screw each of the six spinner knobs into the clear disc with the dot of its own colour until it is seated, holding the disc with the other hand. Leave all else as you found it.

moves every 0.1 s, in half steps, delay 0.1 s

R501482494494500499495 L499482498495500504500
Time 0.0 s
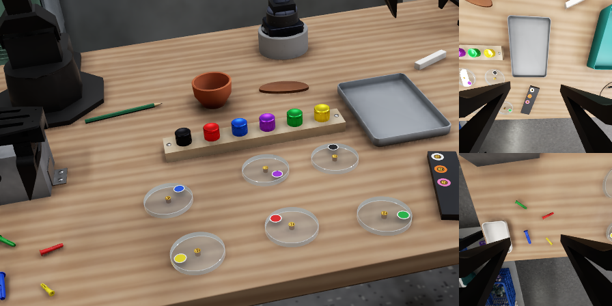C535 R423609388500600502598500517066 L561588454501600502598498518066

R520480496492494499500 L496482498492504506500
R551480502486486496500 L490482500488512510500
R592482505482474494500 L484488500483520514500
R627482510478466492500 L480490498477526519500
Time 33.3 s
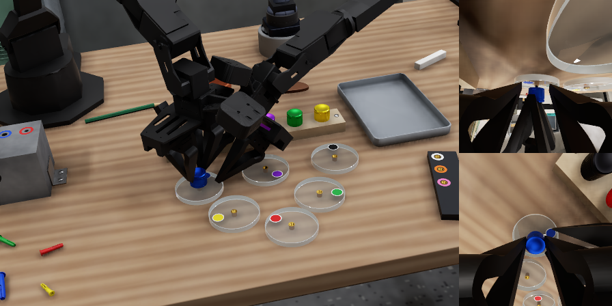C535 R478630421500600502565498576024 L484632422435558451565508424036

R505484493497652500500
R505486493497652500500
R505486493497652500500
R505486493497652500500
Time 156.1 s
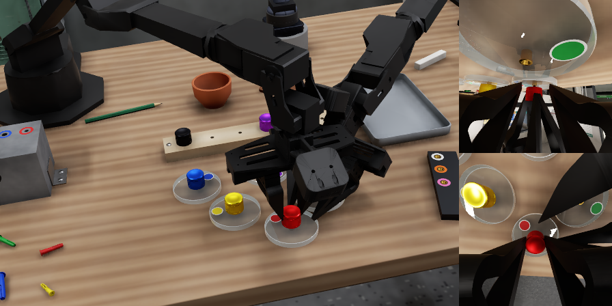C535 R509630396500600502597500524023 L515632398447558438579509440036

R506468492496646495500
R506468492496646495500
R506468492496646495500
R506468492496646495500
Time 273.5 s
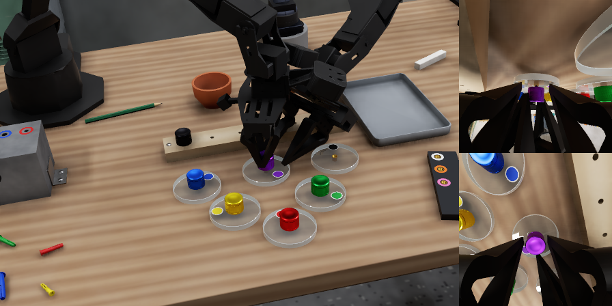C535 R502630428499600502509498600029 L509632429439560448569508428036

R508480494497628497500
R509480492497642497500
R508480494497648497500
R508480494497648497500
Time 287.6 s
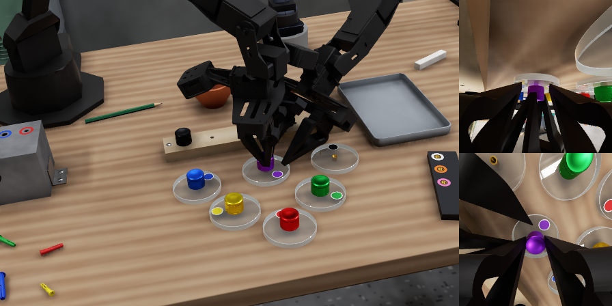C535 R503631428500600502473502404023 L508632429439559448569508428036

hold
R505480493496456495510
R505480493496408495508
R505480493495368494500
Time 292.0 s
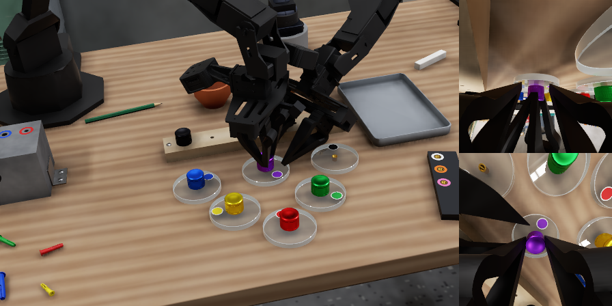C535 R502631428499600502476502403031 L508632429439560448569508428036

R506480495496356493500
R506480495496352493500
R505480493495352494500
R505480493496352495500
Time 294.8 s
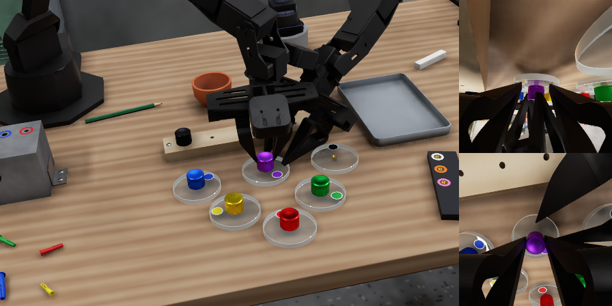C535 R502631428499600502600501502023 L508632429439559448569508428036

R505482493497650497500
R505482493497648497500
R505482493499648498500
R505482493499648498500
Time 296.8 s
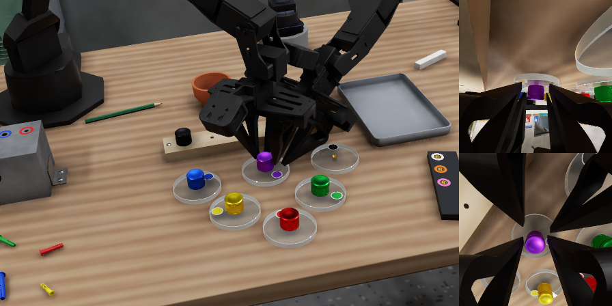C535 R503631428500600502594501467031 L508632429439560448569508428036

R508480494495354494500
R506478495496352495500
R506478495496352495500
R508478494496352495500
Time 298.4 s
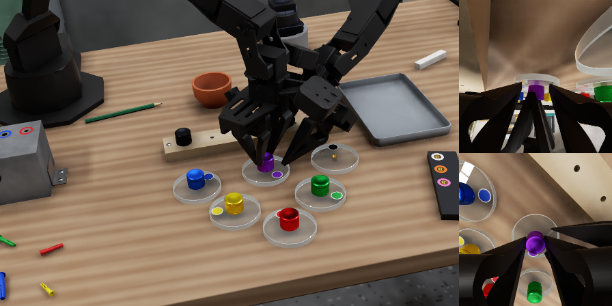C535 R502631428499600502572499569023 L508632429439560448569508428036

R508482494497648497500
R508482494497648497500
R508482494497648497500
R508482494497650497500
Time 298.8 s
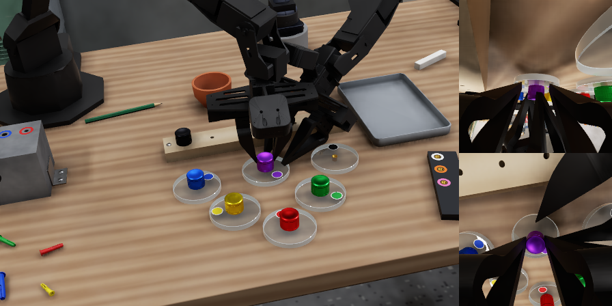C535 R502631428499600502600501502023 L508632429439559448569508428036

R506482495497650497500
R506482495499650498500
R506482495499648498500
R506482495499648498500
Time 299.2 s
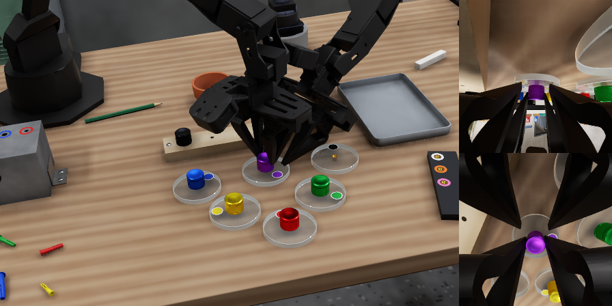C535 R502631428500600502567502425023 L508632429439559448569508428036

R506482495497648497500
R506482495497642497500
R506482495497602497500
hold
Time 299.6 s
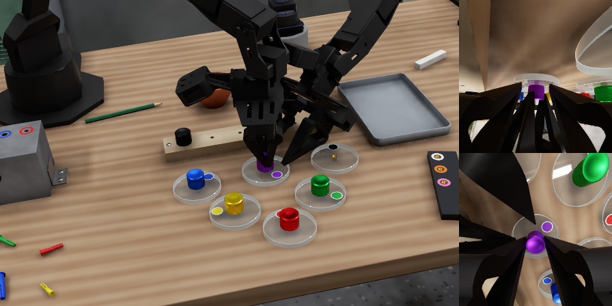C535 R502631428499600502480502402023 L508632429439559448569508428036

hold
hold
R506482495498456494510
R506480495498408494508
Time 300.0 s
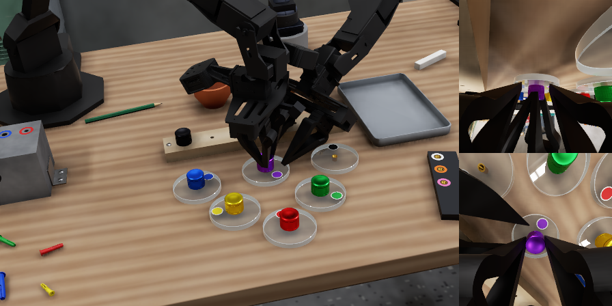C535 R502631428499600502466502406023 L508632429439560448569508428036

R508480494496368493500
R506480492495356494500
R506480492495354494500
R505480493495354494500
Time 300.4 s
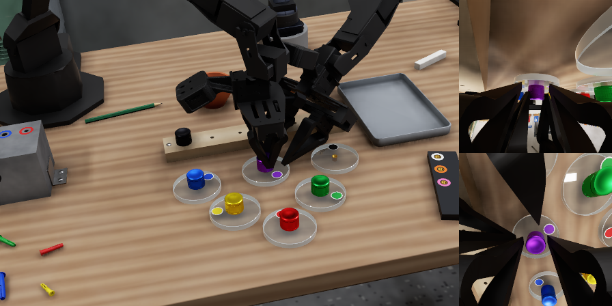C535 R503631428500600502527502404031 L508632429439560448569508428036

R506480495496352495500
R506480495496352495500
R506478495496352495500
R508478494496352493500
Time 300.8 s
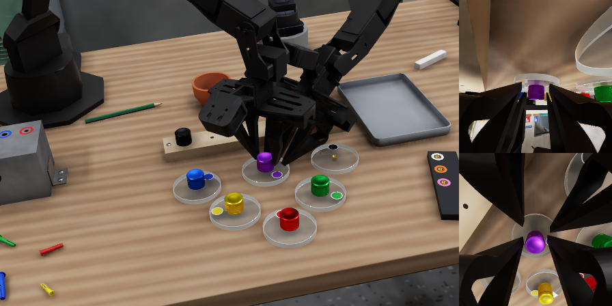C535 R502631428499600502594501466031 L508632429439560448569508428036

R509478495496352493500
R509478495496352493500
R508478494496352493500
R508478494496352493500
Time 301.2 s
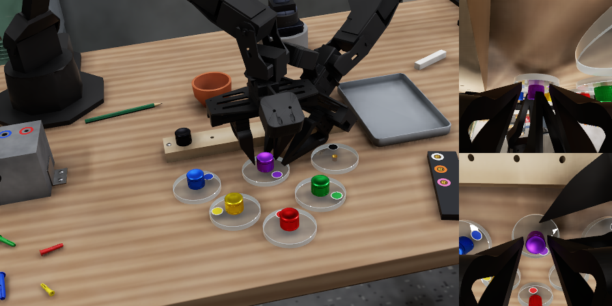C535 R502631428499600502592500539031 L508632429439560448569508428036

R508478494496352493500
R508478494496360493500
R508478494495400494500
R508478494496446495500
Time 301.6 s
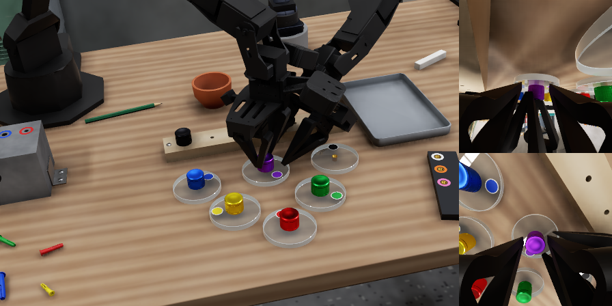C535 R502631428500600502523498597031 L508632429439560448569508428036

hold
hold
R509480495496540495469
R511480494496584495500
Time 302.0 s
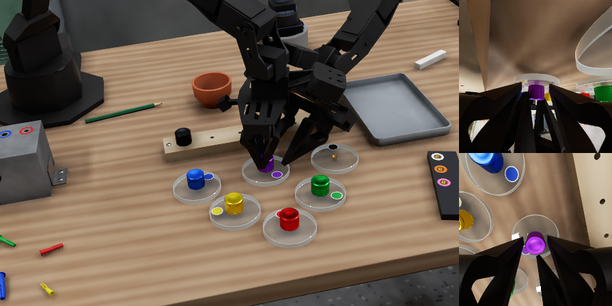C535 R502631428499600502509498600031 L508632429439560448569508428036

R511480494497620497500
R511480494497630497500
R509480492497632497500
R509480492497634497500
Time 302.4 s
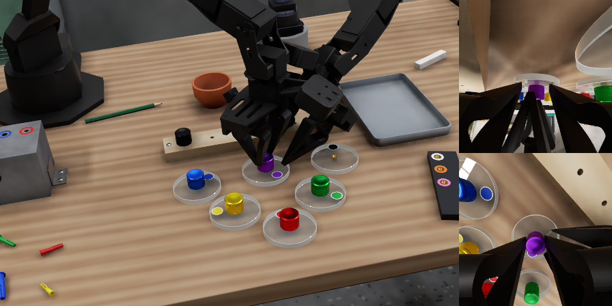C535 R502631428499600502560499580024 L508632429439560448569508428036

R509480492497634497500
R509480492497634497500
R508480494497634497500
R506480492497634497500
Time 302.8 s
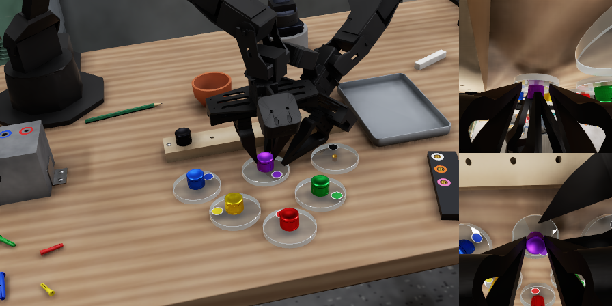C535 R502631428499600502600500506023 L508632429439559448569508428036

R506482492497636497500
R506482492497636497500
R506482492497636497500
R506482492497628497500
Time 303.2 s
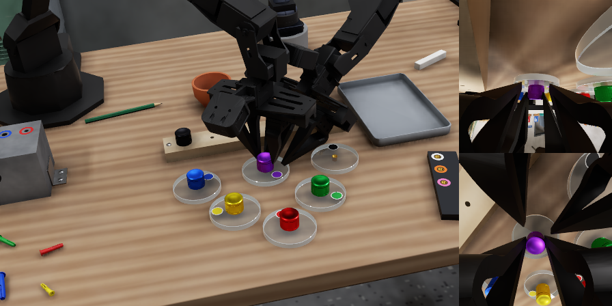C535 R503631428500600502582502442023 L508632429439559448569508428036

R505482493497592497500
R505482493497550497500
hold
hold
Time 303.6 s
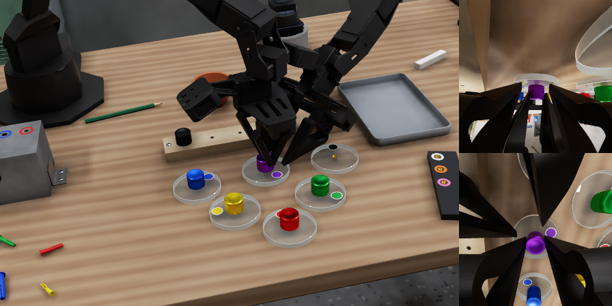C535 R503631428500600502537502407023 L508632429439559448569508428036

R505480493496454495510
R506478495496404495508
R506478495495364494500
R508478494495352494500
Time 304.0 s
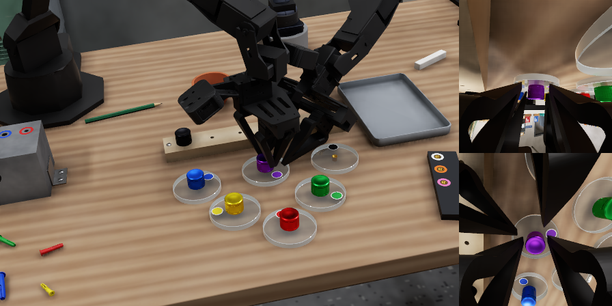C535 R503631428500600502554502416032 L508632429439560448569508428036

R508478494495350494500
R508478494495348494500
R508478494496348493500
R508478494496348493500
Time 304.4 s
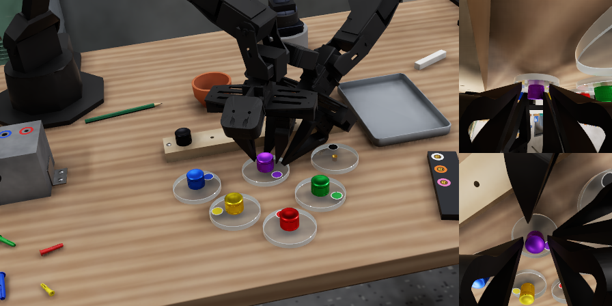C535 R502631428500600502599501486031 L508632429439560448569508428036

R508478494496348493500
R508476494495356494500
R508476494496396495500
hold
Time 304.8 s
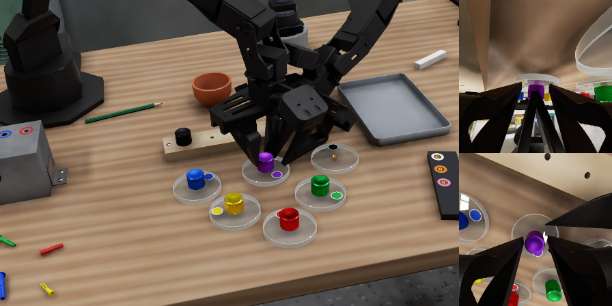C535 R503631428500600502574499567031 L508632429439560448569508428036

hold
hold
R511478491496524495468 L503508503502500499500
R509480492496552495500 L504514505503500497500
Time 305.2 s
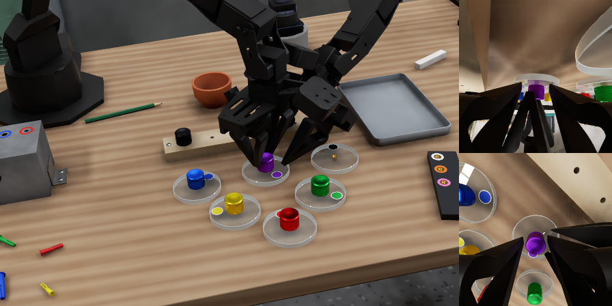C535 R502631428499600502556499583031 L508632429439560448569508428036

R509482492496576495500 L505520506
R508486494497584497500 L508526506503500495500
R506488495497592497500
R506490495497596500500 L508526506
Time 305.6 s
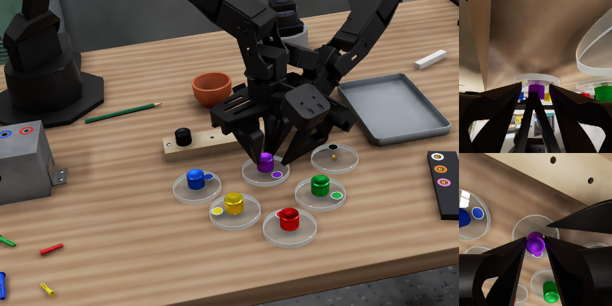C535 R502631429499600502584500554024 L508632429439559448569508428036

R505490493497592500500
R505490493497578500500
R505490493497552497500
R505490493497528497500
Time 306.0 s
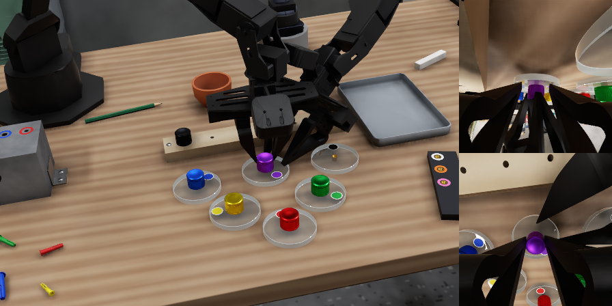C535 R502631429499600502599501511024 L508632429439559448569507428036

hold
hold
R504492492497524497500
R504492492497540497500
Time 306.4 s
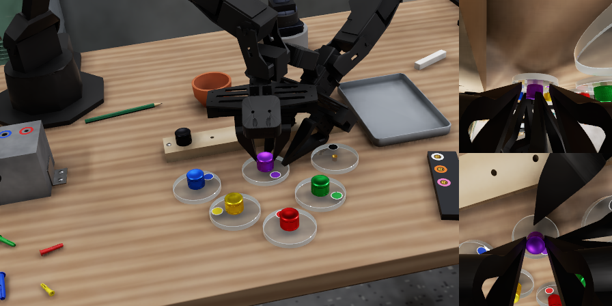C535 R502631429499600503600501500024 L509632428439559448569507428036

R504492492497550497500
R504490492497546497500
R504490492497532497500
hold
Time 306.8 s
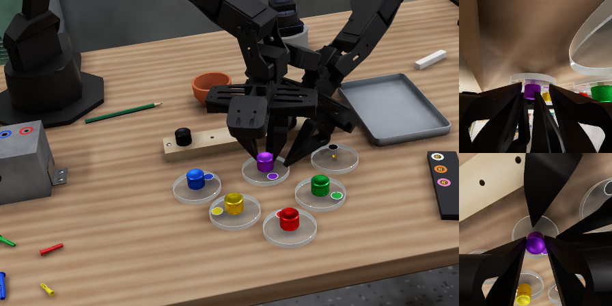C535 R502631429499600503598501479024 L509632428439559447569507428036

hold
hold
R506482492496502495512 L495494507500500500500
R508476494496500495500 L492466496495500507500
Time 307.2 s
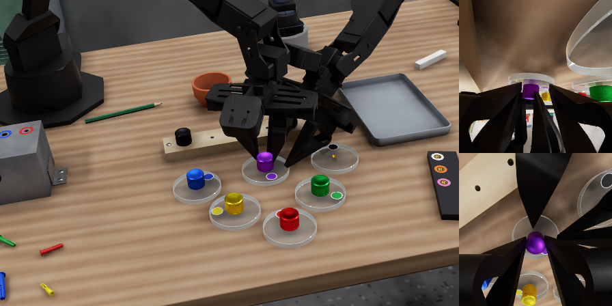C535 R502631429499600503596502473024 L510632427439559447569507428036

R508474494496498495500 L491460495
L491460495
hold
hold
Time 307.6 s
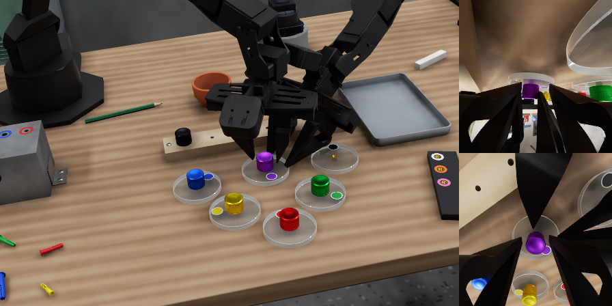C535 R502631429499600503596502473036 L509632427439559447570508429036

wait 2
R506450492494500489504 L498444501
R499428496493502485500 L511428507492500506500
R475412510504512476500 L530416512
R442410527518524465500 L549408512490498510500
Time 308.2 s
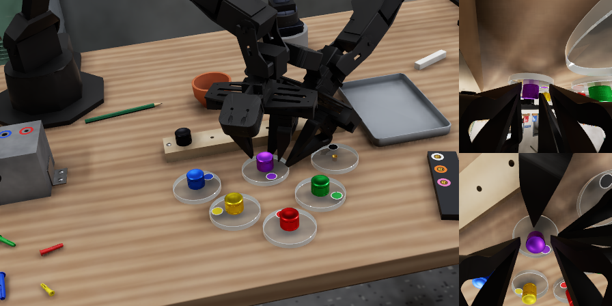C535 R502628429501600502596500473040 L511631429440560447570507429036

R409424544531540459500 L573420507490494513500
R388440550540552454500 L594440501490490513500
R385460555541560456500 L601458500490488510500
R391476556541564459500 L597470501491488508500
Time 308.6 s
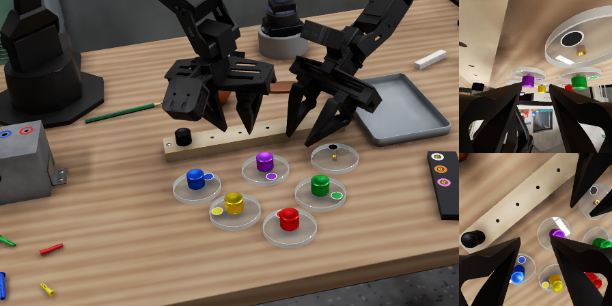C535 R491620435518597515590490457040 L519626431439557445570508429036

R412486547532558466500 L578472503492488506500
R434492536524546475500 L558470501
R464490522512530483500 L534466498
hold
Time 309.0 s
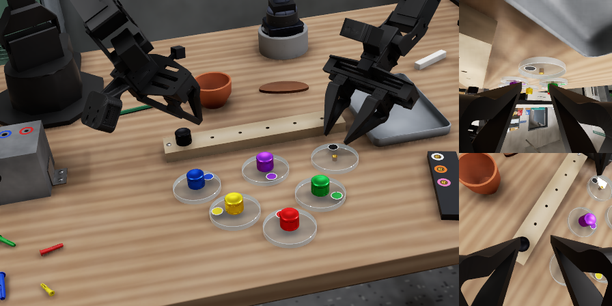C535 R475619443541588525570488430040 L533627433442557442574507433036

R497486503
hold
R502490496497502497500 L501462492
R502508493503502500500 L497476490495498504500
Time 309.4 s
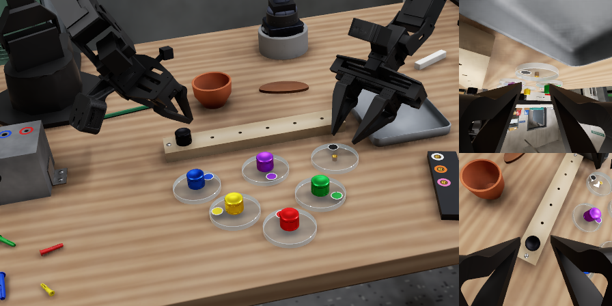C535 R473620445545586525565488425040 L535628433442556441574507433036

R504530492511500504500 L495492488497498503500
R504544492514500507500 L495504488498498501500
R504540489512500505500 L496516493500498500500
R505522488 L496512493500500500500
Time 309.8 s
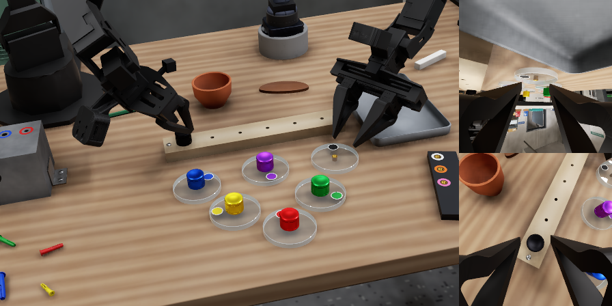C535 R472625446542586530565495424040 L536630433443558441575507434036

L496504493500500500500
R507496489499502498500 L498500494
hold
hold
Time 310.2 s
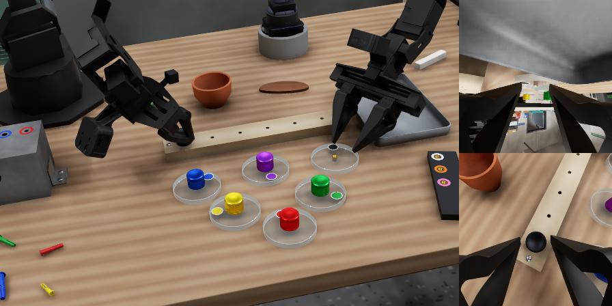C535 R472628446540585533565498424040 L535632433443558442575507434036

R508490488497502497460
hold
hold
hold
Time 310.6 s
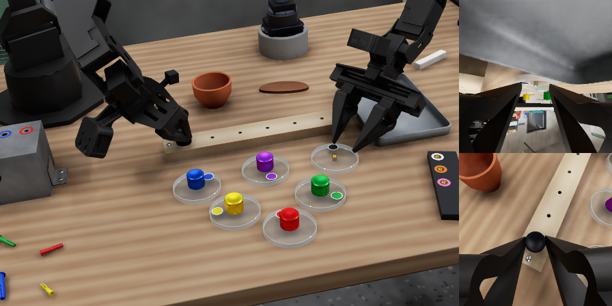C535 R472629446540585533565499424024 L535632433443558442575506434036

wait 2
R513464487491500492500
R525446487487496490500
R560446479492484491500
R601458474502472496500
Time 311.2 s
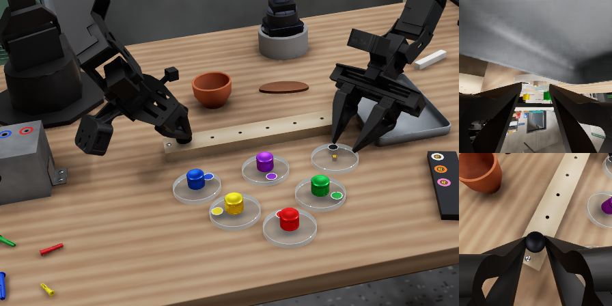C535 R473626445541585532566497425023 L535632433443558442575506434036

R631478470510462500500
R644494470513458503500
R648496469510458502500
R650494468506458501500
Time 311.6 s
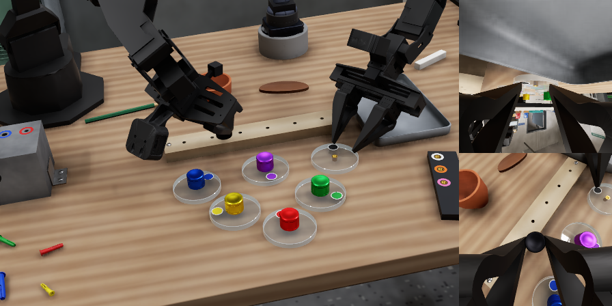C535 R491624441534583544579501438023 L535632433443558442575506434036

R650494468500460500500
R645492466495462497500
R635494469491468495500
R619494472488472492500
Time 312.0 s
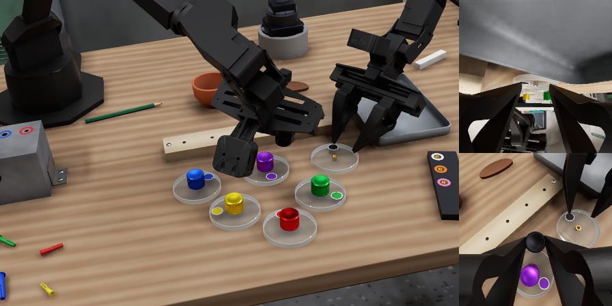C535 R513626436522583551590503456023 L535632433443558442575506434036

R596492478488480492500
R577490483488484492500
R551486489
R531482493492494494500
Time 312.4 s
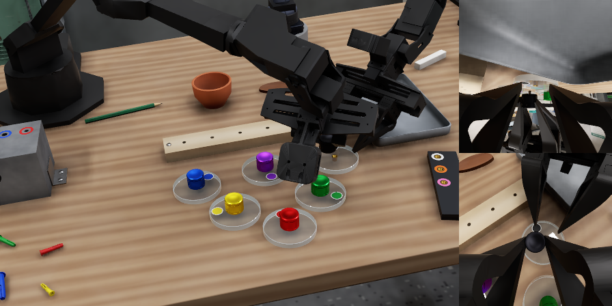C535 R527628433518585550594499466023 L535632433443558442575506434036

hold
hold
R508470494496500493500 L502500499
R505468491495500491500 L500502500
R502484493496500493500
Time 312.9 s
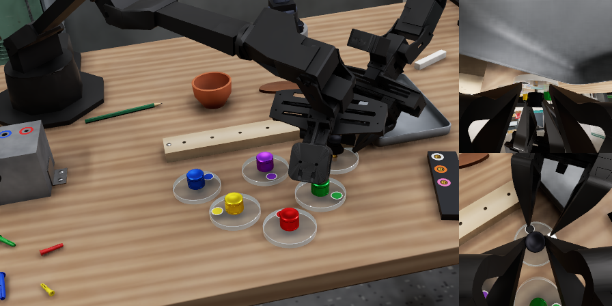C535 R529628432518586549595499468023 L535632433443558442575507434036

R498502494499500496500
R498500494500502497500 L500502503
hold
hold
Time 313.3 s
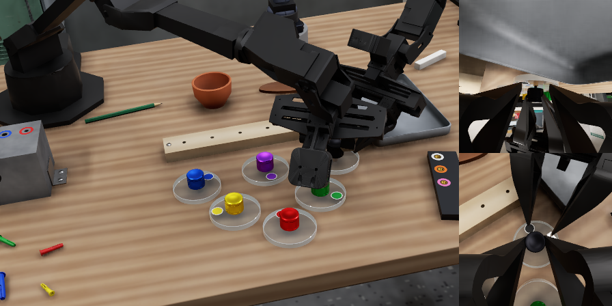C535 R529630432519585549595498468023 L535632433443558441575507434036

R504478492497530497500
R505466491497560497500
R509464495496584498500
R510464500496590495500
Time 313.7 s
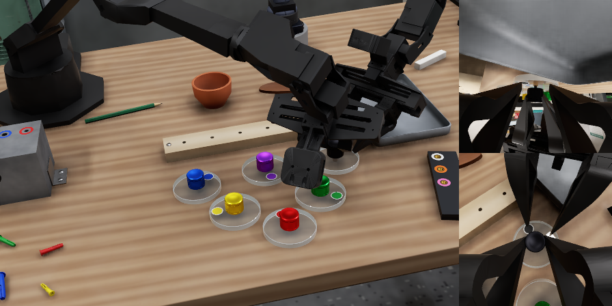C535 R529630432524585547590499457023 L535632433443558441575507434036

R510466500495592494500
R510468500495592494500 L500502503
R507468499496592495500
R507470499496592495500
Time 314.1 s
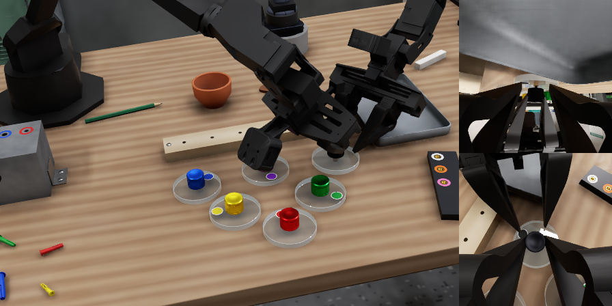C535 R529630432542586530558500419023 L535632433443558441575507434036

R506470498496592495500
R506470498495592494500
R506468498495592494500
R506464498494586492500
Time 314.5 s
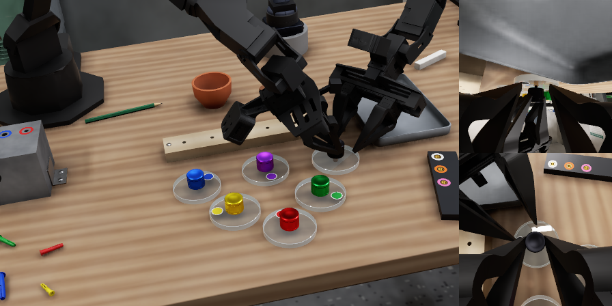C535 R529630432550587502503501400023 L535632433443558441575507434036

R507464496494560492500
R509462498
hold
hold
